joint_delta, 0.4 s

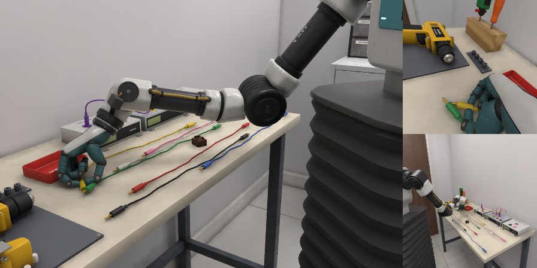R joints 27 15 75 35 -63 6, 599 -267 -3, 4 42 -91, 100 -8 0, 1, tips 18 34 107, 19 55 108, 7 44 69, -10 40 61, -21 40 56. Torso joints 362. Base. Camera 575 546 390, -27 -90 -33, -96 29 -1

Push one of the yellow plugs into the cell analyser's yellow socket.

R492515571447451496499t501510495i502490495m500500495r499501495l501501497 B500500500
